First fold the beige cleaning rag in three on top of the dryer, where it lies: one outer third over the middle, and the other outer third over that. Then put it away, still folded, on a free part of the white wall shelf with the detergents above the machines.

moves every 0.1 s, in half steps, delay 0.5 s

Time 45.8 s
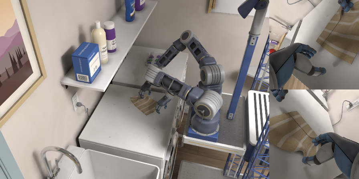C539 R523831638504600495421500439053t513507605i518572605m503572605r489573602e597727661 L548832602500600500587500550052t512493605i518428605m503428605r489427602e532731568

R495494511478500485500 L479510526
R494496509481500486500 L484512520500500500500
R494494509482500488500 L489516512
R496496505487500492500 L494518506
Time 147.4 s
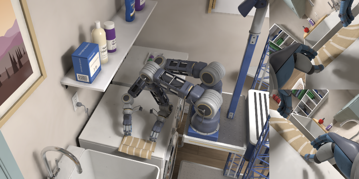C539 R495829545510592462485464408032t512517605i517562605m504562605r490562603e548753626 L531830534474593475531532589033t512484604i518438605m503439605r489438602e526720559

R484498439535500491500 L485498441536500489500e476466384
R485504441534500490500 L485504441536500489500e481470376
R485506441534500490500 L484506443535500491500e487480365
R486510447537500490500 L486510447535500491500
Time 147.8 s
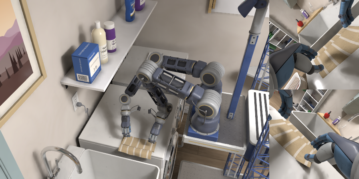C539 R493826537517597485483488402032t512517605i517562605m504562605r490562603e537736612 L528826526481598498533508594033t512484604i518438605m503439605r489438602e520708542

R488512453535500491500 L487512451534500490500
R490512459533500492500 L490514459532500491500
R492514467531500492500 L491514468532500491500
R495516474528500491500 L493514476531500492500
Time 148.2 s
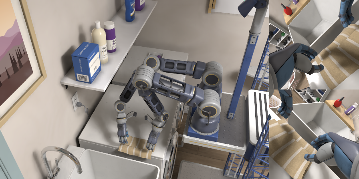C539 R489827525525596510483515403032t512517605i517562605m504562605r490562603e529728585 L525827514489597524532481593033t512484604i518438605m503439605r489438602e516701515

R497516481526500492500 L496514479526500492500
R498512487524498493500 L497512485524500493500
R500510493523498495500 L500510493521502496500
L501504497512500497500
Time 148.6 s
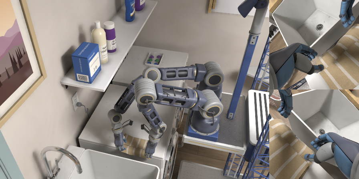C539 R487829516531589534485540410032t512517605i517562605m504562605r490562603e529732561 L522830506496588548529455585033t512484604i518438605m503439605r489438602e519700488

R502500499 L502500499
L503498501500500500500
R503498501500500500500
hold
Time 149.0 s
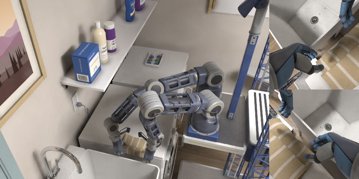C539 R486832514536579550489557419032t512517605i517562605m504562605r490562603e533745547 L521833503501578563527439575033t512484604i518438605m503439605r489438602e524703470

R503498501
R503498501
R504498502 L502498503
L502500503
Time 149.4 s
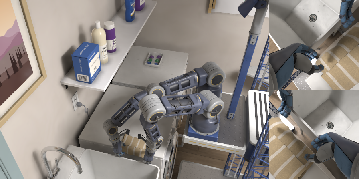C539 R486833513536578552489558420032t512517605i517562605m504562605r490562603e533746546 L521833503501577564526438574033t512484604i518438605m503439605r489438602e524704469

R502498503
L501498502
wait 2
R501506512488500503500t500498500i500502500m500502500r500502500 L502506513488500503500m500499500
R498516523474500508500 L502516525474500508500
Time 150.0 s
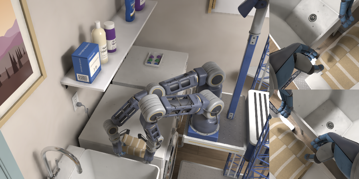C539 R486833514536578551489558420032t512517605i517562605m504562605r490562603e533746546 L521833503501577564526438574033t512484604i518438605m503439605r489438602e524704469

R498522523471500510500 L503522522471500510500
R503522512472500509500 L503524512472500509500
R506518506478500507500 L504518507478500507500
R503510505486500504500 L503510505484500505500
R503504501492500503500 L504506502
